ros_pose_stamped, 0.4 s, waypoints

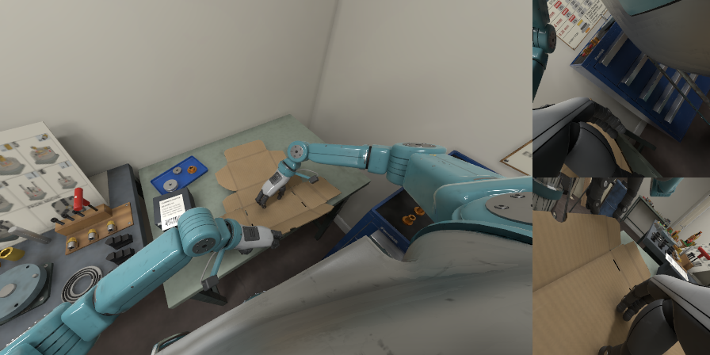R 417 -202 31, 1 1 -100, -7 100 1, 50, tips 15 15 124, 21 83 125, 4 79 125. L 261 -82 98, 6 -5 -100, 19 98 -3, 63, tips 15 -9 125, 21 -85 126, 5 -89 125. Base. Head -26 52. Camera 116 -32 616, 55 -27 -79, -43 -90 0
right_pose: {position: {x: 0.4170, y: -0.2020, z: 0.0310}, orientation: {x: -0.034, y: 0.999, z: 0.006, w: 0.003}}
right_gripper: {position: 0.0504}
right_thumb: {thumb_x: 0.0149, thumb_y: 0.0154, thumb_z: 0.1241}
right_index: {index_x: 0.0208, index_y: 0.0825, index_z: 0.1250}
right_middle: {middle_x: 0.0041, middle_y: 0.0791, middle_z: 0.1253}
left_pose: {position: {x: 0.2614, y: -0.0821, z: 0.0982}, orientation: {x: 0.093, y: 0.995, z: -0.020, w: 0.030}}
left_gripper: {position: 0.0628}
left_thumb: {thumb_x: 0.0149, thumb_y: -0.0089, thumb_z: 0.1245}
left_index: {index_x: 0.0210, index_y: -0.0848, index_z: 0.1255}
left_middle: {middle_x: 0.0047, middle_y: -0.0886, middle_z: 0.1245}
base: {forward: 0.0000, left: 0.0000, turn_left: 0.000}
head: {pan: -0.449, tilt: 0.908}

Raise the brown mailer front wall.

right_pose: {position: {x: 0.4115, y: -0.2157, z: 0.0265}, orientation: {x: -0.037, y: 0.999, z: -0.007, w: -0.003}}
right_gripper: {position: 0.0432}
right_thumb: {thumb_x: 0.0149, thumb_y: 0.0179, thumb_z: 0.1241}
right_index: {index_x: 0.0218, index_y: 0.0775, index_z: 0.1250}
right_middle: {middle_x: 0.0041, middle_y: 0.0751, middle_z: 0.1253}
left_pose: {position: {x: 0.2592, y: -0.0807, z: 0.0960}, orientation: {x: 0.045, y: 0.996, z: -0.071, w: -0.002}}
left_gripper: {position: 0.0832}
left_thumb: {thumb_x: 0.0149, thumb_y: 0.0009, thumb_z: 0.1245}
left_index: {index_x: 0.0210, index_y: -0.0941, index_z: 0.1255}
left_middle: {middle_x: 0.0028, middle_y: -0.1017, middle_z: 0.1247}
base: {forward: 0.0000, left: 0.0001, turn_left: 0.000}
head: {pan: -0.447, tilt: 0.916}
